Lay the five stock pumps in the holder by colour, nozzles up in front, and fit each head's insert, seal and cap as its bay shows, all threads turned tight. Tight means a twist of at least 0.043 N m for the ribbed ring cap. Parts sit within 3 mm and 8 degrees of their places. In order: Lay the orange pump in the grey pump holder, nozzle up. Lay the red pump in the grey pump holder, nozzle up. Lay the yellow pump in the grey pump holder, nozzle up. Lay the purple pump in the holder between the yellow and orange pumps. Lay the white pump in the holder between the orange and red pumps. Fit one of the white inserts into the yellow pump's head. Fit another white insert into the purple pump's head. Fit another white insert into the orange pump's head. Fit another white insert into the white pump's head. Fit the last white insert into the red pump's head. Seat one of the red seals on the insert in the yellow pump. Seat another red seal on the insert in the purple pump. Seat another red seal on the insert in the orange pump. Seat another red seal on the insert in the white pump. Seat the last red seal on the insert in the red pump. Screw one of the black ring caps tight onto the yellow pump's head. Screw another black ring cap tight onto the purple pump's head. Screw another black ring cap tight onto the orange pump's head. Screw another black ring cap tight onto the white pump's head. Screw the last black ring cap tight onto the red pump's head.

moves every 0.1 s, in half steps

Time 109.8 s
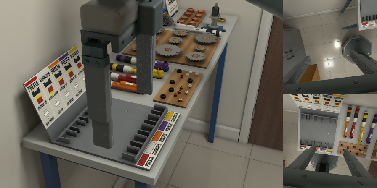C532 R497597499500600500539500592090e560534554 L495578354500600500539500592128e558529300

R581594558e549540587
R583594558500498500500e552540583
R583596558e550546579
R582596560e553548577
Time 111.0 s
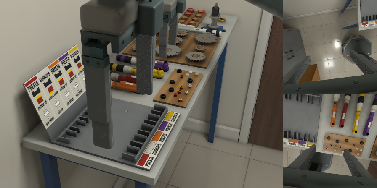C532 R524630518500600500536500593090e579550582 L495578354500600500539500592128e558529300

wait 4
R504496503
hold
hold
hold
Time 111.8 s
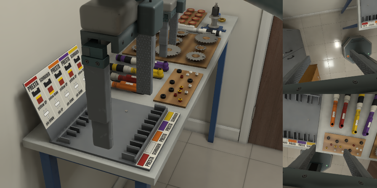C532 R524629519500600500536500593090e580550582 L495578354500600500539500592128e558529300

R486512508500500500460
R466526516500500500460
R436546529500502500460
R414562537500502500477
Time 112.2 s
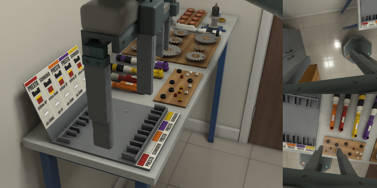C532 R518634521500600500537500593032e577553582 L495578354500600500539500592128e558529300

R400574544e447550480
R393578547
R391580547
R391578547
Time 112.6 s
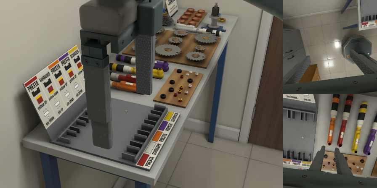C532 R500646528501600500537500593031e569561578 L495578354500600500539500592128e558529300

R400576544
R409572540
R429564531
R449554521
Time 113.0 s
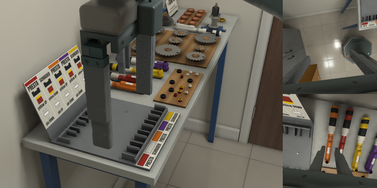C532 R486657534501600500537500593031e561570573 L495578354500600500539500592128e558529300

R471536513
hold
hold
hold
hold
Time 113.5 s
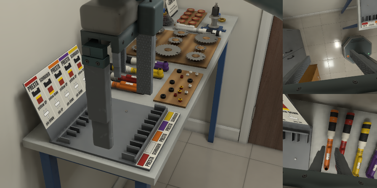C532 R484661535500600500537500593031e558574572 L495578354500600500539500592128e558529300

R500512502
R498528502e491510492
R500546500e489520492
R500554500e487530492
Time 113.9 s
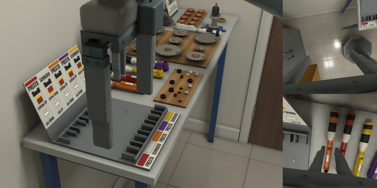C532 R483664535500600500537500593031e557575571 L495578354500600500539500592128e558529300

R502552500
R502544500
R502530500
R502520500
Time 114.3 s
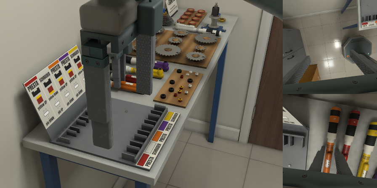C532 R483672535500600500537500593031e557579571 L495578354500600500539500592128e558529300

hold
hold
hold
R504498501500500500469
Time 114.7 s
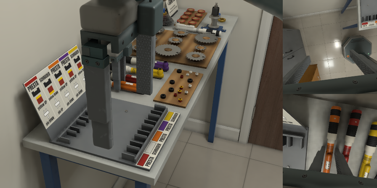C532 R483673535500600500537500593031e556580571 L495578354500600500539500592128e558529300

hold
hold
hold
R502494500
R502474500
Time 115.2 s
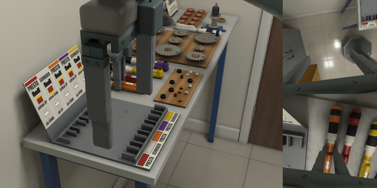C532 R483673535500600500537500593022e556580571 L495578354500600500539500592128e558529300

R502450500
R509422494
R519408483
R545418458
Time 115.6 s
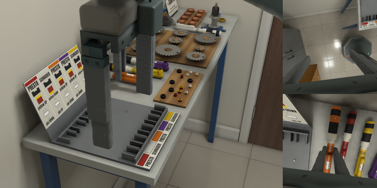C532 R484662534500600500537500593022e558575571 L495578354500600500539500592128e558529300

R570442430e517452507
R585468406e510462502
R584486390498502500500e496470489
R554494376
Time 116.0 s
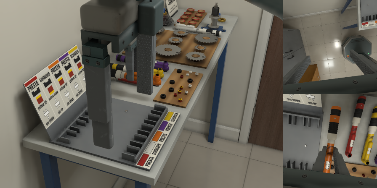C532 R496657519500600500538500593022e560568572 L495578354500600500539500592128e558529300

R517498367
R483498363
R465500361
R455498361
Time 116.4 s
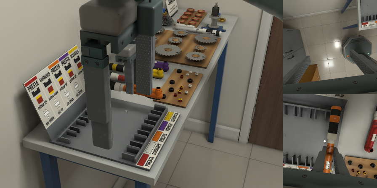C532 R494657498501600500538500592022e550567561 L495578354500600500539500592128e558529300

R454498365e424506386
R460502378
R466512400500500502500
R478526431
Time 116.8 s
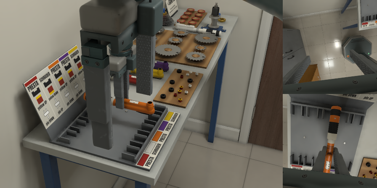C532 R487658479501600500538500592022e540568545 L495578354500600500539500592128e558529300

R487536459
R495530483
hold
hold
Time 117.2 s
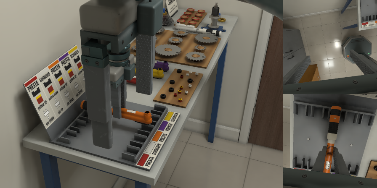C532 R486663475500600500538500592022e537572540 L495578354500600500539500592128e558529300

hold
hold
hold
R502506500
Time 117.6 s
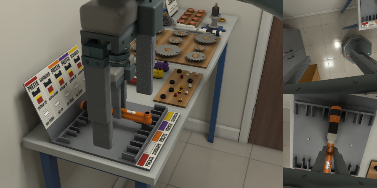C532 R486663475500600500538500592022e537572540 L495578354500600500539500592128e558529300

R502516500
R502526500
R502530500
R502532500
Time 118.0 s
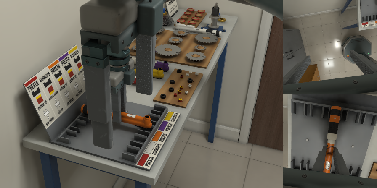C532 R486667475500600500538500592022e536574540 L495578354500600500539500592128e558529300

R502530500
R502524502
R502516502
hold
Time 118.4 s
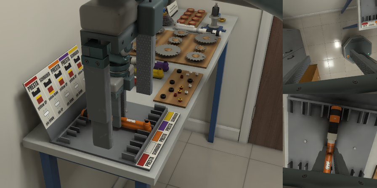C532 R485671475500600500538500592022e536577539 L495578354500600500539500592128e558529300

R502504500
hold
hold
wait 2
R504500501500500500510
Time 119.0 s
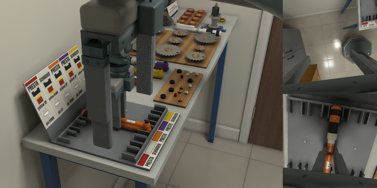C532 R485671475500600500538500592022e536578539 L495578354500600500539500592128e558529300

R504500501500500500509
hold
hold
R502484502
R502464502
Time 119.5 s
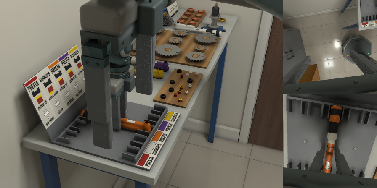C532 R486671475500600500538500592031e536578539 L495578354500600500539500592128e558529300

R502440509
R504424521
R505428548e522452533
R506448585500502500500
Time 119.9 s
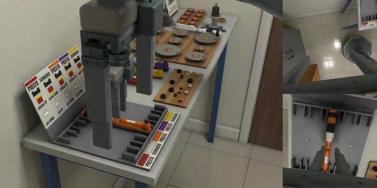C532 R486662478500600500538500592031e538572542 L495578354500600500539500592128e558529300

R507470615
R507486636
R508494642
R509498644500502500500
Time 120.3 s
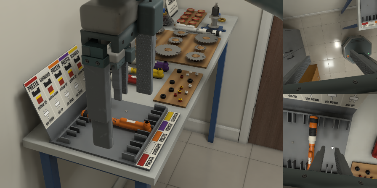C532 R486658497500600500539500592031e545569555 L495578354500600500539500592128e558529300

R509498644
R509498644e558502572
R509498646
R509498646
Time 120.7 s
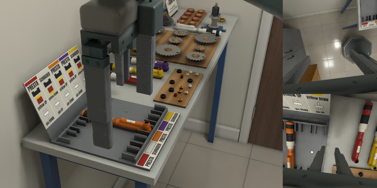C532 R487658520500600500540500592031e555570568 L495578354500600500539500592128e558529300

R508500640500502500500
R509502628
R508508607
R506514585
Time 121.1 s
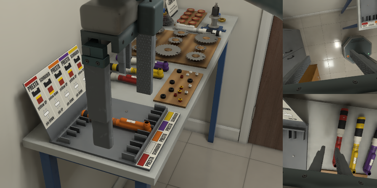C532 R488659540500600499540501591031e563572576 L495578354500600500539500592128e558529300

R506516556
R504512533
R503506515502500500500
hold
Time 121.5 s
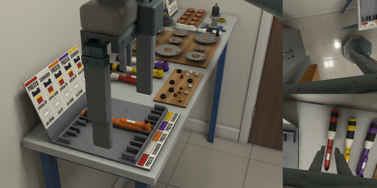C532 R488661547500600499540500591031e566574578 L495578354500600500539500592128e558529300

hold
hold
R502510500
R502526500
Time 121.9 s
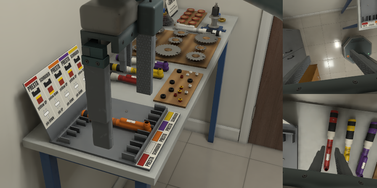C532 R488662547500600500541500591031e566574578 L495578354500600500539500592128e558529300

R502544500
R502554500e489526494
R502552500
R502544500
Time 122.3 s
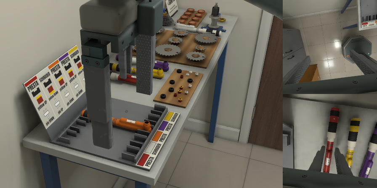C532 R488670547500600500541500591031e564578578 L495578354500600500539500592128e558529300

R502530500
R502520500
hold
hold
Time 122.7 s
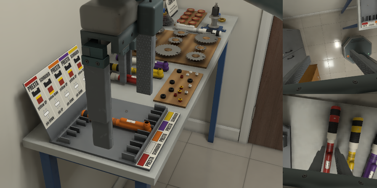C532 R488673547500600500541500591031e564580578 L495578354500600500539500592128e558529300

hold
R504498501500500500469
hold
hold
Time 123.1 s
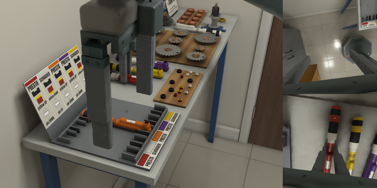C532 R488673547500600500541500591022e564580578 L495578354500600500539500592128e558529300

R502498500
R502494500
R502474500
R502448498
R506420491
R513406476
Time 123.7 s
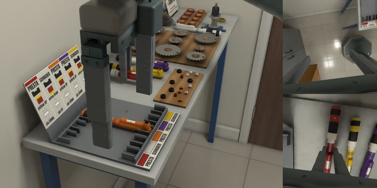C532 R488668547500600500541500591022e565577578 L495578354500600500539500592128e558529300

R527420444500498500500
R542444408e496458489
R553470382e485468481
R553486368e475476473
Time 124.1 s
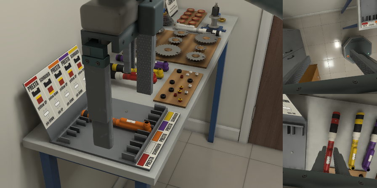C532 R493657535500600501540500592015e565570577 L495578354500600500539500592128e558529300

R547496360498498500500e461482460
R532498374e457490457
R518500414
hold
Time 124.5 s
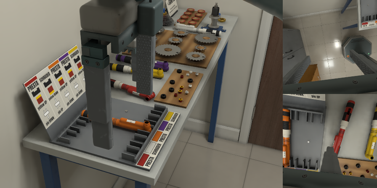C532 R499657515500600501539500592000e559567571 L495578354500600500539500592128e558529300

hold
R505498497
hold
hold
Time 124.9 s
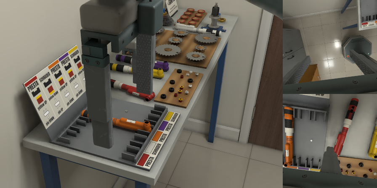C532 R499657514500600500539500592000e559567571 L495578354500600500539500592128e558529300

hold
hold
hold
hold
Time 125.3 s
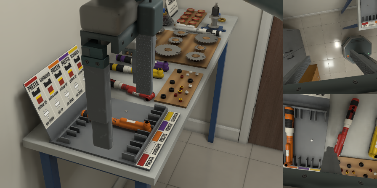C532 R499657513500600500539500592000e559567571 L495578354500600500539500592128e558529300

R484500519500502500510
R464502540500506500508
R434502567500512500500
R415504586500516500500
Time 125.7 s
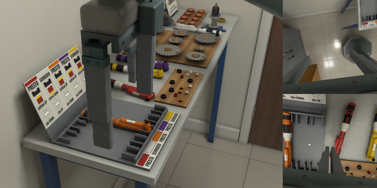C532 R494657518500600500542500591006e558569571 L495578354500600500539500592128e558529300

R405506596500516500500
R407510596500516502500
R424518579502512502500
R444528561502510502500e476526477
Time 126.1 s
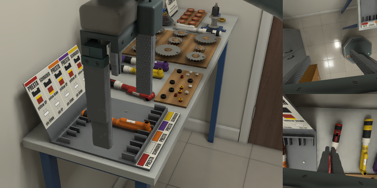C532 R479659532501600499549501587006e555573568 L495578354500600500539500592128e558529300

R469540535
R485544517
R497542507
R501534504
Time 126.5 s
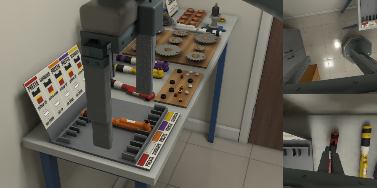C532 R475665537500600500551500586006e553577566 L495578354500600500539500592128e558529300

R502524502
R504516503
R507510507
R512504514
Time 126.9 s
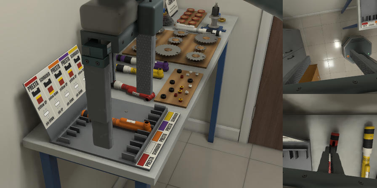C532 R475669537500600500551500586006e553579566 L495578354500600500539500592128e558529300

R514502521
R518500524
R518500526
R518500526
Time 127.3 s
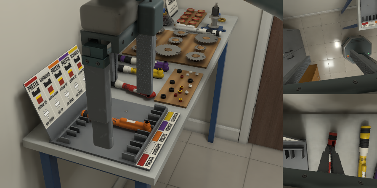C532 R477669540500600500551500586006e555579569 L495578354500600500539500592128e558529300

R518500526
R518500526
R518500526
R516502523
